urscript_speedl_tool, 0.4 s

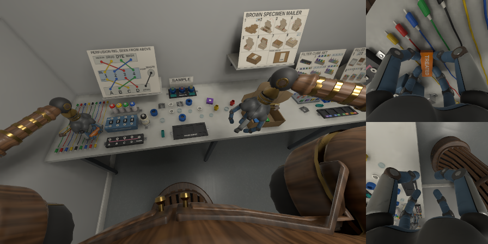R 304 554 356, -22 97 -8, -59 -20 -79, 60, tips 0 -40 179, 39 0 179, 0 40 179, -40 0 179. L -618 746 417, 0 100 0, -96 0 -28, 45, tips 0 33 177, 32 -2 176, 1 -32 176, -32 2 176. Base. Head -8 56. Camera 764, 0 83 56, 100 0 0

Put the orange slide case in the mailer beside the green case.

speedl(in_tool([0.000, 0.000, 0.000, 0.00, 0.00, 0.00]), a=5) # right
rq_move(177) # right
set_thumb([0.000, 0.000, 0.000]) # right
set_index([0.000, 0.000, 0.000]) # right
set_middle([0.000, 0.000, 0.000]) # right
set_ring([0.000, 0.000, 0.000]) # right
speedl(in_tool([0.001, 0.001, -0.109, 0.00, 0.00, 0.00]), a=5) # left
rq_move(217) # left
set_thumb([0.000, -0.004, -0.001]) # left
set_index([-0.001, 0.005, 0.002]) # left
set_middle([-0.003, 0.000, 0.001]) # left
set_ring([0.000, -0.006, 0.001]) # left
set_base([0.000, 0.000, 0.000])
set_head([0.00, 0.00])
